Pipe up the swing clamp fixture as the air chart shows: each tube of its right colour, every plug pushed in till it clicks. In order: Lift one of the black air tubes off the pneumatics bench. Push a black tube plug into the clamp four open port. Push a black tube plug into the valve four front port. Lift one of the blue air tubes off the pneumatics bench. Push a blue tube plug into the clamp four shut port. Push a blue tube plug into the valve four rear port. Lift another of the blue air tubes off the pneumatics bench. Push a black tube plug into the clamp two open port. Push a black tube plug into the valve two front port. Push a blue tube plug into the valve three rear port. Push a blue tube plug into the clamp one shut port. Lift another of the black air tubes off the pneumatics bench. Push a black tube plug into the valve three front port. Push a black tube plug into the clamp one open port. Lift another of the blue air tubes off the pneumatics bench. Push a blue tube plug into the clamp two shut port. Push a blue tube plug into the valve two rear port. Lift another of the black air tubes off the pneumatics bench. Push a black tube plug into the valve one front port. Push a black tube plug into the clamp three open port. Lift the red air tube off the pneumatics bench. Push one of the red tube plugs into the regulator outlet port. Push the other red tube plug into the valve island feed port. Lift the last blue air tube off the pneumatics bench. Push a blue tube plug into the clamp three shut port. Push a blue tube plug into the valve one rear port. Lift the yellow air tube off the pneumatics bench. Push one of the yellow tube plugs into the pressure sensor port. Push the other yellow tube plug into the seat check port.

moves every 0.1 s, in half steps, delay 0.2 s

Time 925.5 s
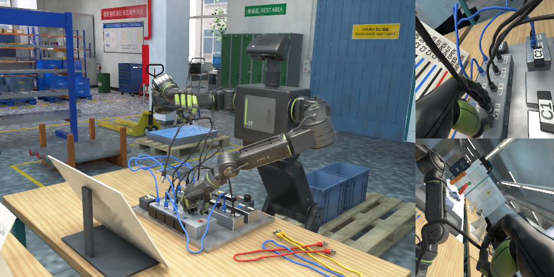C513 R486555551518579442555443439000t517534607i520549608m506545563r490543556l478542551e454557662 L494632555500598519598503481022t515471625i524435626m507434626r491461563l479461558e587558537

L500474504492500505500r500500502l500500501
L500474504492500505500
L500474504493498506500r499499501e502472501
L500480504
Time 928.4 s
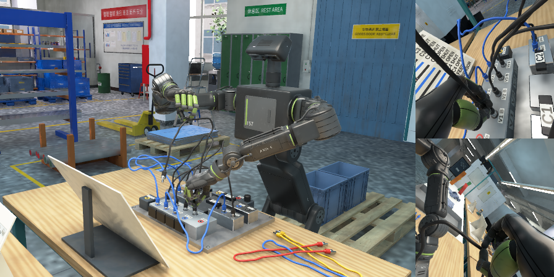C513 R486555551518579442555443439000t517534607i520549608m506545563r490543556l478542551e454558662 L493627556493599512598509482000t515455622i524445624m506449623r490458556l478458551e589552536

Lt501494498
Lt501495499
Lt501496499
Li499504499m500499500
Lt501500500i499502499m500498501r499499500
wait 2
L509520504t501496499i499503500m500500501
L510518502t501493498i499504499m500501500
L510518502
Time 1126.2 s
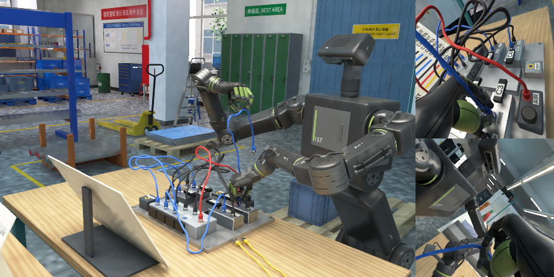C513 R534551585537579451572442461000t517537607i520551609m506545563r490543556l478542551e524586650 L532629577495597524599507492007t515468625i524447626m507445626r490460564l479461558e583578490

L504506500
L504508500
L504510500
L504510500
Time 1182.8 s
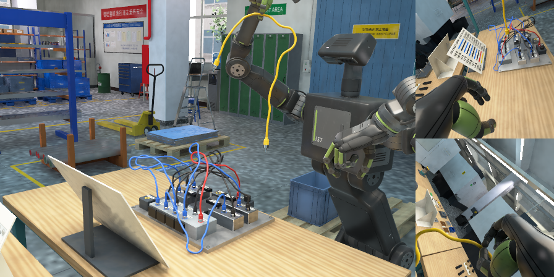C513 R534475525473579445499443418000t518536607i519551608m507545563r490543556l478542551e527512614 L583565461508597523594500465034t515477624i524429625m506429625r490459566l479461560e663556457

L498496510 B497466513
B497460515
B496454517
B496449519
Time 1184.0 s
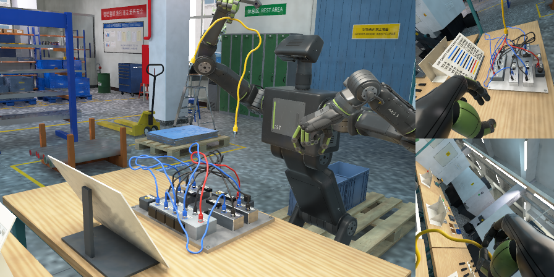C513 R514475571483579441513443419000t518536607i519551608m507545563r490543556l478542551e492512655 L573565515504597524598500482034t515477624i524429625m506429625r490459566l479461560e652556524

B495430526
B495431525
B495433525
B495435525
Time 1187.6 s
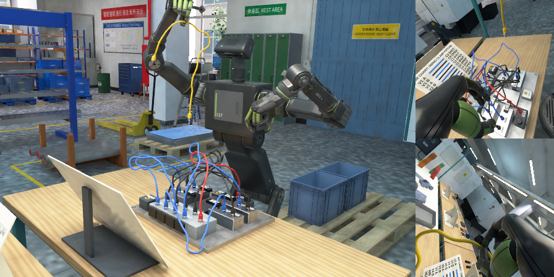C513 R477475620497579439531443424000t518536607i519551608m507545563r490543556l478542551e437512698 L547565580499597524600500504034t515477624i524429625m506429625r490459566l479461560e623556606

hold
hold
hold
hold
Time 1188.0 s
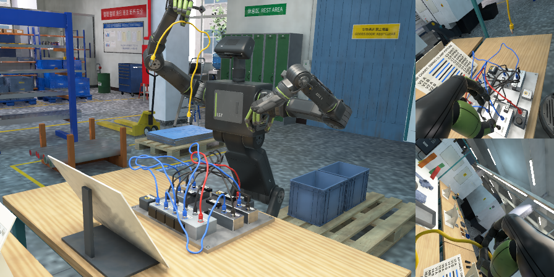C513 R477475620497579439531443424000t518536607i519551608m507545563r490543556l478542551e437512698 L547565580499597524600500504034t515477624i524429625m506429625r490459566l479461560e623556606

hold
hold
hold
hold
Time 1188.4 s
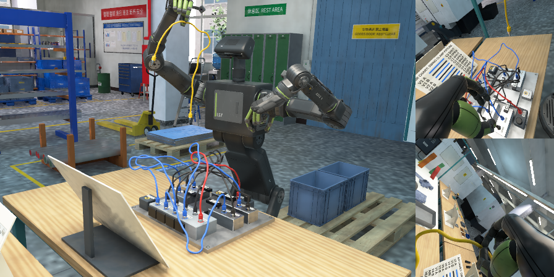C513 R477475620497579439531443424000t518536607i519551608m507545563r490543556l478542551e437512698 L547565580499597524600500504034t515477624i524429625m506429625r490459566l479461560e623556606

hold
hold
hold
hold
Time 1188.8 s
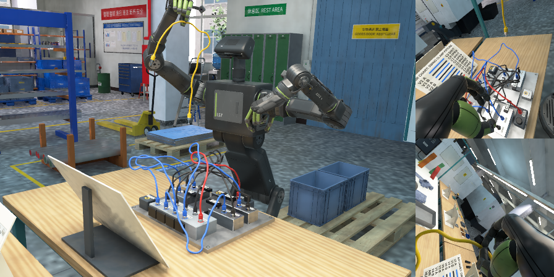C513 R477475620497579439531443424000t518536607i519551608m507545563r490543556l478542551e437512698 L547565580499597524600500504034t515477624i524429625m506429625r490459566l479461560e623556606

hold
hold
hold
hold
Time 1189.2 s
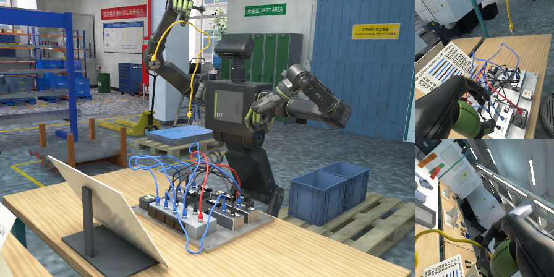C513 R477475620497579439531443424000t518536607i519551608m507545563r490543556l478542551e437512698 L547565580499597524600500504034t515477624i524429625m506429625r490459566l479461560e623556606

hold
hold
hold
hold
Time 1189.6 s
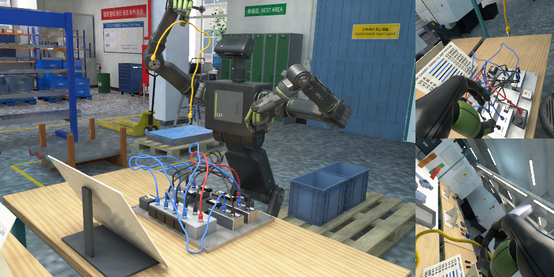C513 R477475620497579439531443424000t518536607i519551608m507545563r490543556l478542551e437512698 L547565580499597524600500504034t515477624i524429625m506429625r490459566l479461560e623556606

hold
hold
hold
hold
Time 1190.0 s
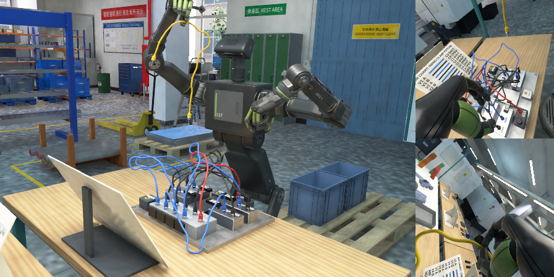C513 R477475620497579439531443424000t518536607i519551608m507545563r490543556l478542551e437512698 L547565580499597524600500504034t515477624i524429625m506429625r490459566l479461560e623556606

hold
hold
hold
hold
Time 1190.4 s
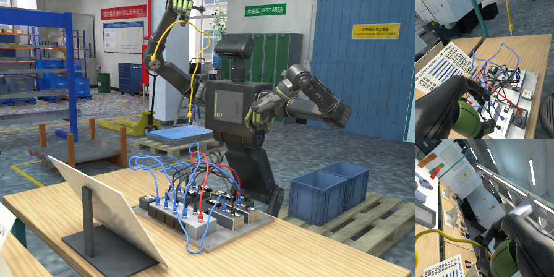C513 R477475620497579439531443424000t518536607i519551608m507545563r490543556l478542551e437512698 L547565580499597524600500504034t515477624i524429625m506429625r490459566l479461560e623556606

hold
hold
hold
hold
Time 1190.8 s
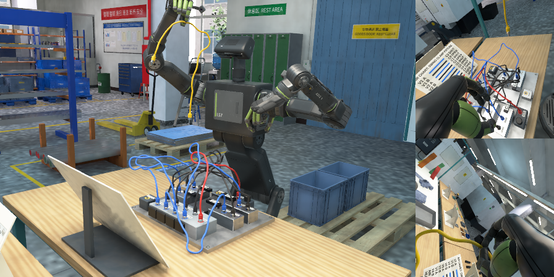C513 R477475620497579439531443424000t518536607i519551608m507545563r490543556l478542551e437512698 L547565580499597524600500504034t515477624i524429625m506429625r490459566l479461560e623556606

hold
hold
hold
hold
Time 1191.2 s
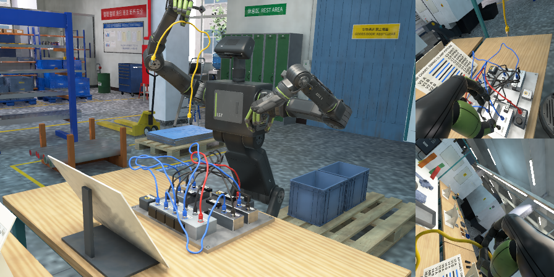C513 R477475620497579439531443424000t518536607i519551608m507545563r490543556l478542551e437512698 L547565580499597524600500504034t515477624i524429625m506429625r490459566l479461560e623556606

hold
hold
hold
R494498504
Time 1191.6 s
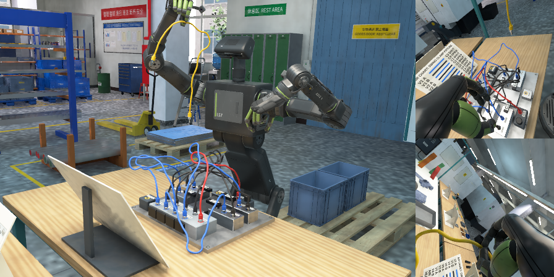C513 R477475620497579439531443424000t518536607i519551608m507545563r490543556l478542551e437512698 L547565580499597524600500504034t515477624i524429625m506429625r490459566l479461560e623556606

R487498506
R479500505500502500500
R474502505500504500500 L496496505t500501500i500499500m500499500
R468502505500504500500 L479492511500494500500
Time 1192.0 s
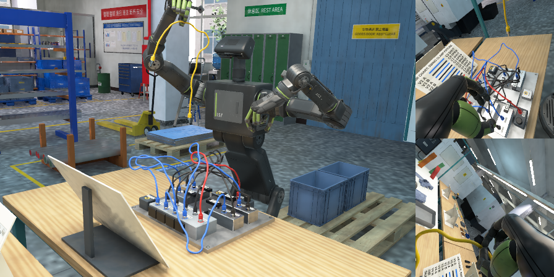C513 R474475620497579439531443424000t518536607i519551608m507545563r490543556l478542551e436513699 L547565580499597524600500504034t515477624i524429625m506429625r490459566l479461560e623556606

R462504504500504500500 L459486518500486500500
R455506504500504500500 L444482523500482500500
R451506505500504500500 L433480528500478500500
R447508503500506500500 L428478530500478500500
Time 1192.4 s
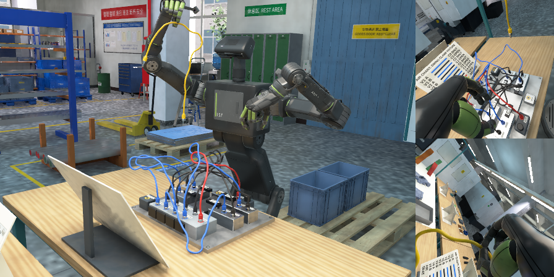C513 R465477620495579439528443423000t518536607i519551608m507545563r490543556l478542551e433515700 L538562583497597524599500515035t515478624i524428625m506428625r490459566l479461560e619556604

R445512504500506500500 L428478530502478501500
R447514505500506500500 L429478528501476503500
R447516505498506499500 L429478528499476502500
R449518504499506502500 L428480530500476500500
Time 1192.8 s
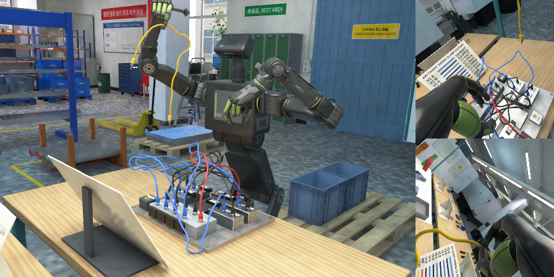C513 R454480621493580440525443422000t518536607i519551608m507545563r490543556l478542551e429518703 L524559588493597524595500530035t515478624i524428625m506428625r490459566l479461560e611555599

R451518505499508502500 L428486530500476500500e443480480
R451522505500508500500 L426492529500478500500e444480483
R453522505500506500500 L427496528499478502500
R457524505500506500500 L425502527501476503500
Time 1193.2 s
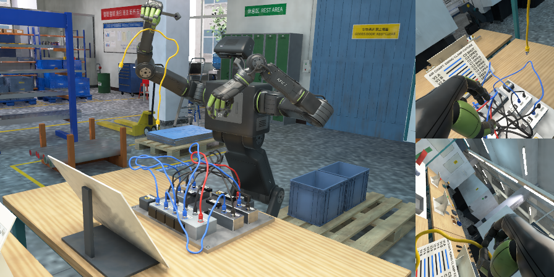C513 R443484621489579440521443421000t518536607i519551608m507545563r490543556l478542551e425523705 L508556594489597522588499547035t515478624i524428625m506428625r490459566l479461560e599552595

R460526504500506500500 L426510525502476501500
R461528502500506500500 L427516523500476500500
R463526503500506500500e483524515 L430520520499476502500
R468526505500506500500e485520518 L432524521499478502500
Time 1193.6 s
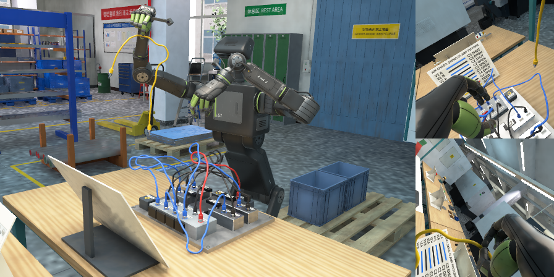C513 R434491621487579440518443420000t518536607i519551608m507545563r490543556l478542551e422528708 L491558599484597521579499562036t515478624i524428625m506428625r490459566l479461560e584549592

R474524505500506500500 L433530519499478502500
R478524502500504500500 L433532517500476500500
R482520502500504500500 L433532517500476500500
R486516503 L433532517499476502500
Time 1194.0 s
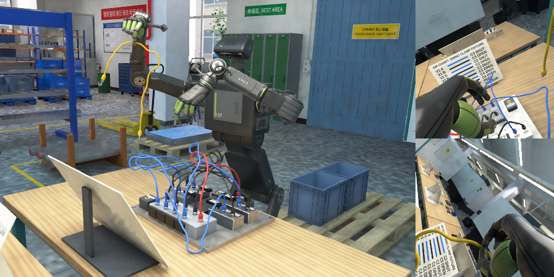C513 R427497621484579441514443419000t518536607i519551608m507545563r490543556l478542551e419533711 L476565602480596518567500575036t515478624i524428625m506428625r490459566l479461560e570549592

R490512503500502500500 L435532518499476502500
R495508502499502502500 L440530517499478502500
R497506501 L445528515499480502500
R501502503 L457522511500484500500e453498516
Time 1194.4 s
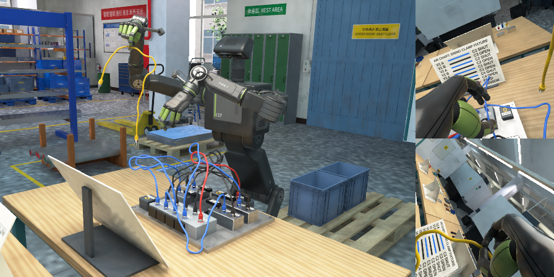C513 R423500621483579441513443419000t518536607i519551608m507545563r490543556l478542551e417535713 L459573606476596514551500586036t515478624i524428625m506428625r490459566l479461560e555550595

L471514508500488500500
L486504503
hold
R504498500
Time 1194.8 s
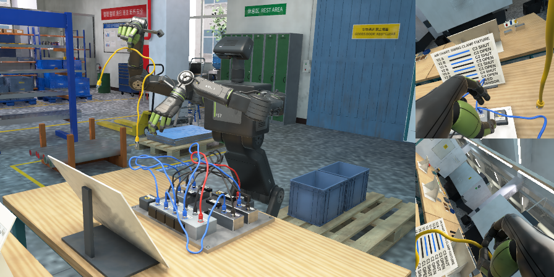C513 R423501621483579441513443419000t518536607i519551608m507545563r490543556l478542551e417536713 L453576607476596512545500590036t515478624i524428625m506428625r490459566l479461560e546550598

hold
L504498501
hold
R506498500
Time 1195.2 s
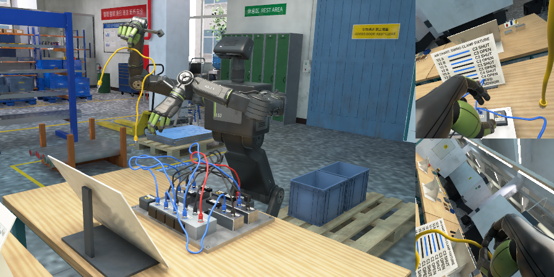C513 R423501621483579441513443419000t518536607i519551608m507545563r490543556l478542551e417536713 L453576607476596512545500589036t515478624i524428625m506428625r490459566l479461560e547550598

L506498500
R506498500
R506498500
hold
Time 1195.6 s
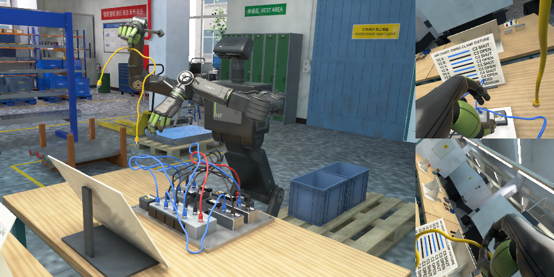C513 R424501621483579441513443419000t518536607i519551608m507545563r490543556l478542551e417536713 L454576607476596512545500590036t515478624i524428625m506428625r490459566l479461560e547550598

hold
hold
hold
R504496501
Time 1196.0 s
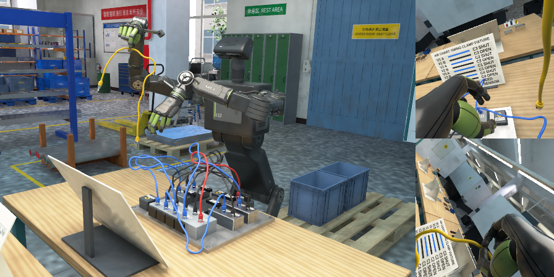C513 R424501621483579441513443419000t518536607i519551608m507545563r490543556l478542551e417536713 L454576607476596512545500589036t515478624i524428625m506428625r490459566l479461560e547550598

hold
hold
hold
hold
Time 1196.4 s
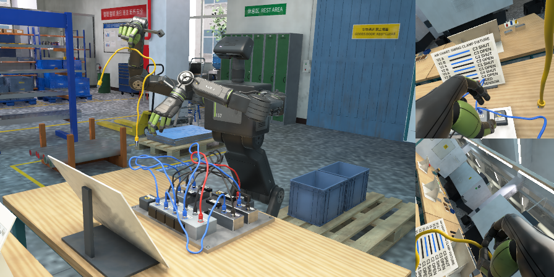C513 R424501621483579441513443419000t518536607i519551608m507545563r490543556l478542551e417536713 L454576607476596512545500589036t515478624i524428625m506428625r490459566l479461560e547550598

hold
hold
hold
hold
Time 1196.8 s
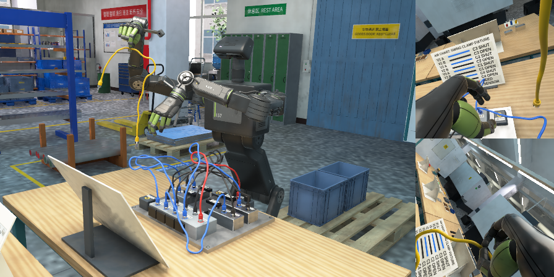C513 R424501621483579441513443419000t518536607i519551608m507545563r490543556l478542551e417536713 L454576607476596512545500589036t515478624i524428625m506428625r490459566l479461560e547550598

hold
hold
hold
hold
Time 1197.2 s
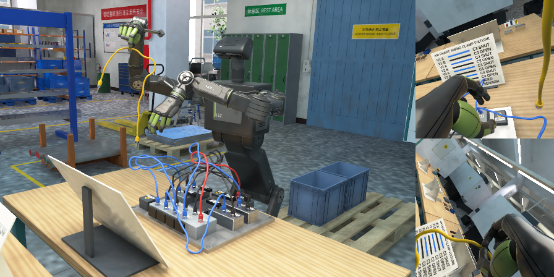C513 R424501621483579441513443419000t518536607i519551608m507545563r490543556l478542551e417536713 L454576607476596512545500589036t515478624i524428625m506428625r490459566l479461560e547550598

hold
hold
hold
hold
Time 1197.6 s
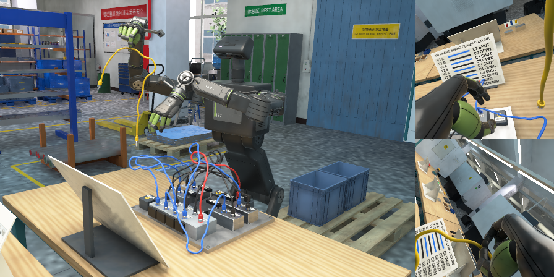C513 R424501621483579441513443419000t518536607i519551608m507545563r490543556l478542551e417536713 L454576607476596512545500589036t515478624i524428625m506428625r490459566l479461560e547550598

hold
hold
hold
L489504513499500502500
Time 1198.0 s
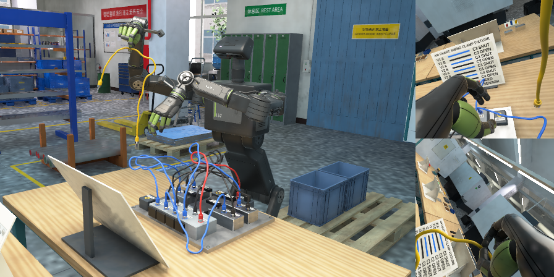C513 R424501621483579441513443419000t518536607i519551608m507545563r490543556l478542551e417536713 L454576607476596512545500589036t515478624i524428625m506428625r490459566l479461560e547550598

L472512528500500504500
L458518537500500504500
L451522543500500506500
L450522545500500506500
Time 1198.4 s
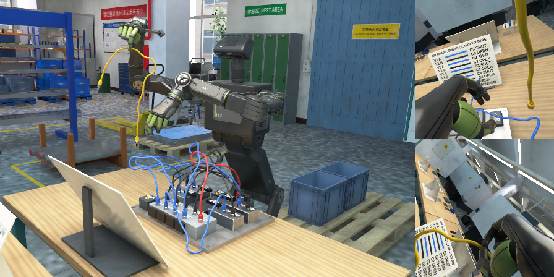C513 R424501621483579441513443419000t518536607i519551608m507545563r490543556l478542551e417536713 L448578612474596513545501590036t515478624i524428625m506428625r490459566l479461560e541552600

L452522541500500506500
L457522535
L465522525499500504500e468506522
L476520517499500504500
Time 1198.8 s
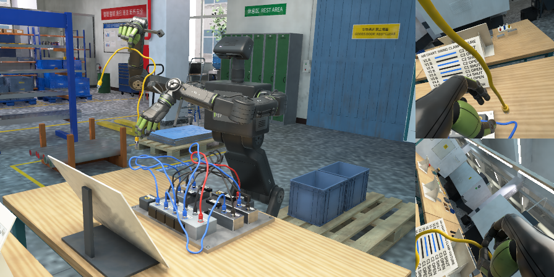C513 R424501621483579441513443419000t518536607i519551608m507545563r490543556l478542551e417536713 L436584620470595513545502590036t515478624i524428625m506428625r490459566l479461560e531555606

L487516510
L499510508t501495500i500502500m500502500r500500499l500500499
L507502509t500498500r500501500l500499500
L510498513t501494499i500503499m500503499r500500499l500500499
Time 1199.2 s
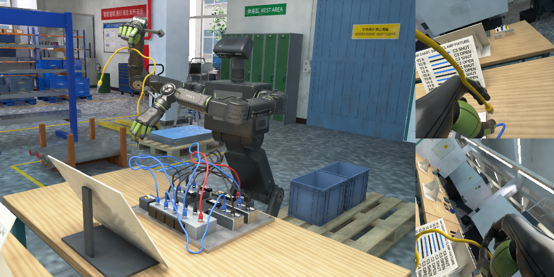C513 R424501621483579441513443419000t518536607i519551608m507545563r490543556l478542551e417536713 L432588623469594512544503590034t515477624i524428625m506428625r490459566l479461560e528556608

L509498510t500501500i500501500m500501500r500500501l501500500
L507496509
L506498507
hold
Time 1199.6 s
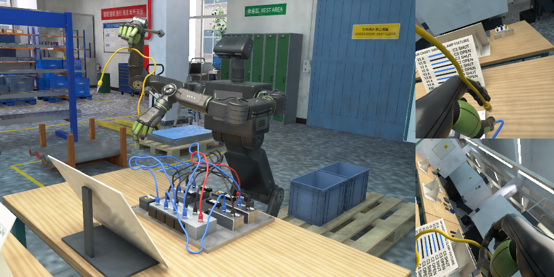C513 R424501621483579441513443419000t518536607i519551608m507545563r490543556l478542551e417536713 L434588625469594512544503590030t515475624i524430625m506430625r490460566l479461559e529557608

L504498501
hold
hold
hold
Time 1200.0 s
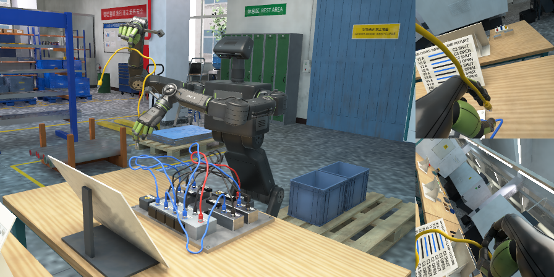C513 R424501621483579441513443419000t518536607i519551608m507545563r490543556l478542551e417536713 L434588626469594512544503590031t515476624i524430625m506430625r490460567l479461559e528557608

hold
L501496498t500496500i500504500m500504500
L499494497
L499494497t500496500i500504500m500505500
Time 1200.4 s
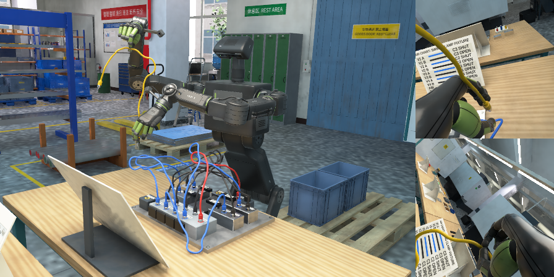C513 R424501621483579441513443419000t518536607i519551608m507545563r490543556l478542551e417536713 L433587625469594512544503590027t515474624i524432625m506432625r490460567l479461559e528557608

L499496497t500496500i500504500m500504500
L501496496i500504500m500504500
L501496496t500497500i500504500m500505500
L501496496t500497500i500504500m500505500
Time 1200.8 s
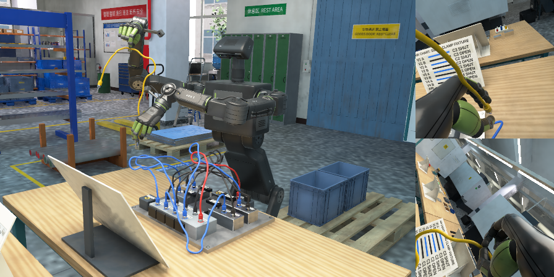C513 R424501621483579441513443419000t518536607i519551608m507545563r490543556l478542551e417536713 L433587625469594512544503590018t515470624i524437625m506437625r490460567l479461559e528556608

L501496496t500497500i500504500m500505500
Lt500496500i500505500m500504500
Lt500496500
Lt500497499i499501499r500500499
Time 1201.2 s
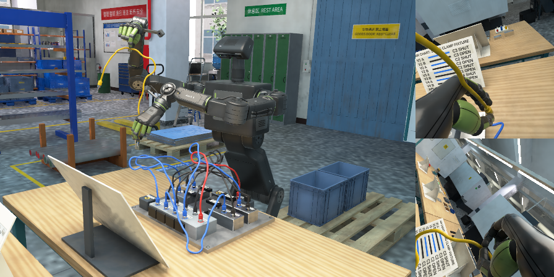C513 R424501621483579441513443419000t518536607i519551608m507545563r490543556l478542551e417536713 L432587624469594512545503589010t515467624i524441625m506443625r490460567l479461559e528556608

Lt501491497i499503498m500504498r500500497l500500498
Lt501485494i498506497m500507496l500500497
Lt501485494i499508497r500500497
Lt501485495i499509497m499508496r500500497l501500497
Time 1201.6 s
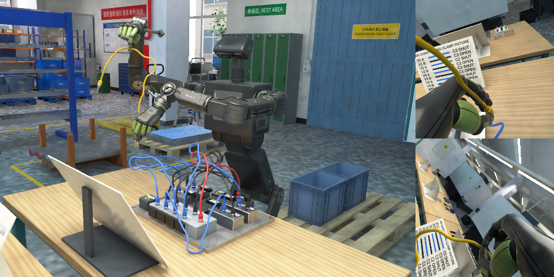C513 R424501621483579441513443419000t518536607i519551608m507545563r490543556l478542551e417536713 L432587624469594512544503590008t515465624i524442625m506443625r490460564l479461558e528556608

Lr500500497
R505498498 L503498497r500500497l501499498
R504502484 L502502484r500500497l500500498
R502508467 L500506466498500499500
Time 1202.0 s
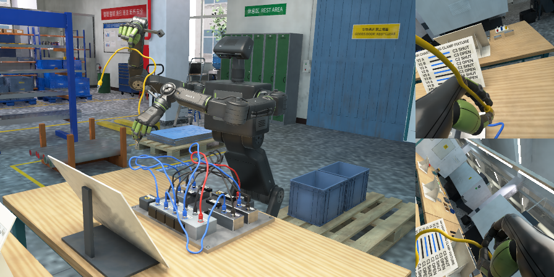C513 R424501621483579441513443419000t518536607i519551608m507545563r490543556l478542551e417536713 L432587624469594512544503589006t515464623i525442625m506444625r491460561l480461555e528556608

R501512453500500500500 L501510453r500499497l500500498
R501512449 L501512449499500497500
R501512449 L501512449497500497500
R500512451 L500510451496500499500i497509497m500505498r499499499l500499499
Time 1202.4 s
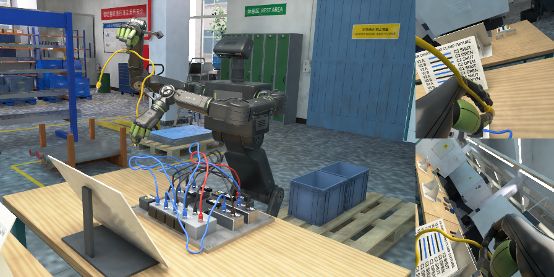C513 R423503612483579442512443419000t518536607i519551608m507545563r490543556l478542551e419536707 L432589614470595511545503589005t515464623i525442625m506445624r491459557l479460552e530558607

R502514451 L502512451496500499500e508500495
R505518453 L504516452496500499500
R510526457 L507522455496500499500r500499499l500499500
R514534465 L512534464496500499500
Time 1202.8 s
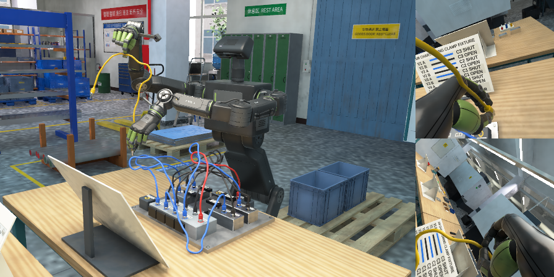C513 R423507601483579442513443419000t518536607i519551608m507545563r490543556l478542551e422537700 L431593604472596509545505589005t515464623i524441625m506445624r490458557l479460551e532558606

R517538472 L519538473496500499500
R521542480 L521542480497500497500
R525544484 L522544483497500497500
R525544486 L523544485496500499500
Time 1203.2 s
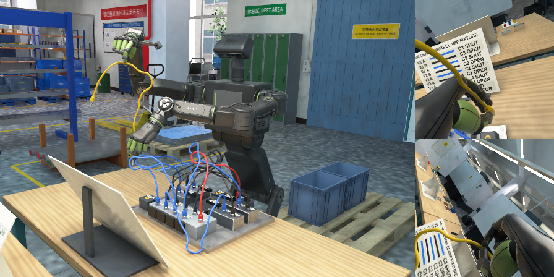C513 R426517593483579442513443419000t518536607i519551608m507545563r490543556l478542551e423542697 L434603596474596507545506589005t515464623i524441625m506445624r490458556l478459551e535562604

R524546488e497524497 L524544488496500499500
R527546491e495524502 L527546491497500497500
R527546496 L527546496
R529546498 L527544497498500499500
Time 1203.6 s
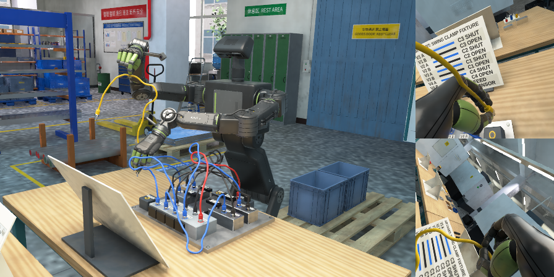C513 R431528590483579441512443419000t518536607i519551608m507545563r490543556l478542551e422547698 L439613593476597504545507589005t515464623i524441625m506445624r490458556l478459551e539567602

R529546498 L528546500499500497500
R530542501 L529542498497500497500t502486495i498509497m500506497r500499500e517516494
R525538501 L525536501498500499500e517514494
R521530502 L522526500e512514496
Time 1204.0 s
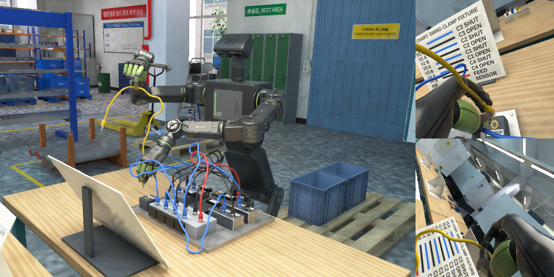C513 R436537590482579441512443419000t518536607i519551608m507545563r490543556l478542551e421554698 L444622593477597503545508589005t515464623i524441625m506445624r490458556l478459551e543572601

R513512501 L513514501
R506504500 Lt501491497i499507498m500504498l500499499
hold
hold
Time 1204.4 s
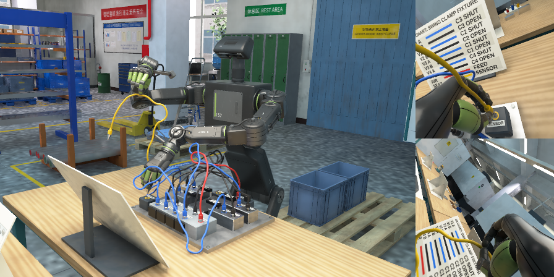C513 R438541590482579441512443419000t518536607i519551608m507545563r490543556l478542551e421557698 L447626593477597503545508589006t515464623i525441626m506445624r490457556l478458551e546574600

Li498507498
hold
hold
hold
